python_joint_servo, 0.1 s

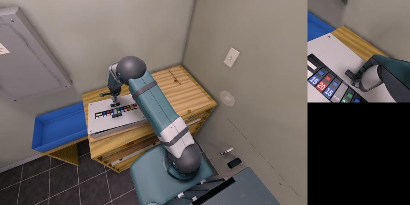R joints -15 50 92 18 24, 616 182 115, -31 16 -94, 94 -7 -32, 3, tips 17 34 124, 16 59 125, 7 45 62. Torso joints 748. Base. Head -24 54. Camera 7 143 870, 54 -24 -81, -41 -91 0
arm.servo_j([-0.270, 0.868, 1.612, 0.322, 0.413])
arm.gripper.move(0.003)
arm.move_thumb(0.017, 0.034, 0.124)
arm.move_index(0.016, 0.059, 0.125)
arm.move_middle(0.007, 0.045, 0.062)
torso.move(0.748)
base.move(0.000, 0.000, 0.000)
head.move(-0.426, 0.941)

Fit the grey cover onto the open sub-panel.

arm.servo_j([-0.274, 0.869, 1.610, 0.326, 0.417])
arm.gripper.move(0.005)
arm.move_thumb(0.017, 0.031, 0.124)
arm.move_index(0.016, 0.062, 0.125)
head.move(-0.425, 0.940)
